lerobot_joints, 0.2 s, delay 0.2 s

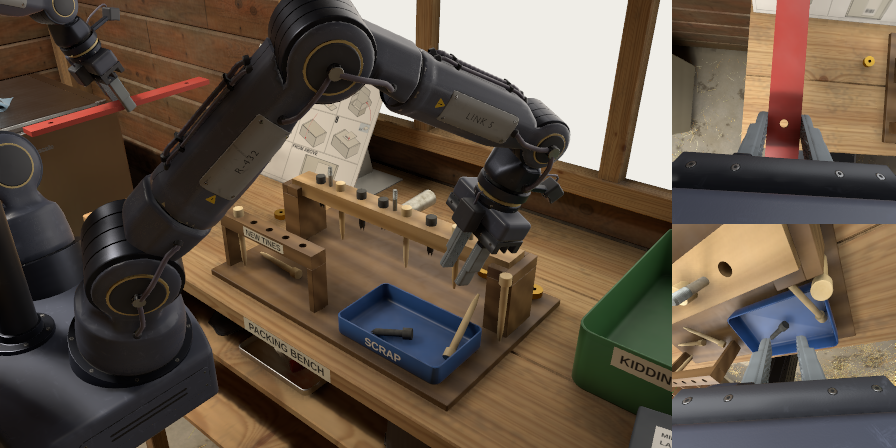R joints 27 32 -4 77 -5 80 -8, 433 -413 982, -19 32 -93, -35 -91 -24, 28. L joints 7 -14 -7 121 -19 45 -9, 364 335 1093, 42 0 -91, -1 -100 0, 36. Torso joints 541. Base. Camera -239 -841 1492, 62 62 -48, 69 -72 -4
{"right_j1.pos": 26.7, "right_j2.pos": 31.8, "right_j3.pos": -3.8, "right_j4.pos": 76.7, "right_j5.pos": -4.6, "right_j6.pos": 80.5, "right_j7.pos": -8.3, "right_grip.pos": 26, "left_j1.pos": 6.7, "left_j2.pos": -14.4, "left_j3.pos": -6.9, "left_j4.pos": 121.0, "left_j5.pos": -18.7, "left_j6.pos": 45.0, "left_j7.pos": -8.8, "left_grip.pos": 32, "t1.pos": 540.7, "forward.pos": 0.0, "left.pos": 0.0, "turn_left.pos": 0.0}

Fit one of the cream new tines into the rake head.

{"right_j1.pos": 25.9, "right_j2.pos": 28.5, "right_j3.pos": 0.0, "right_j4.pos": 75.5, "right_j5.pos": -18.0, "right_j6.pos": 70.2, "right_j7.pos": -35.9, "right_grip.pos": 26, "left_j1.pos": 6.7, "left_j2.pos": -14.5, "left_j3.pos": -6.9, "left_j4.pos": 121.0, "left_j5.pos": -18.7, "left_j6.pos": 45.1, "left_j7.pos": -8.8, "left_grip.pos": 22, "t1.pos": 540.7, "forward.pos": -0.1, "left.pos": 0.1, "turn_left.pos": 0.0}
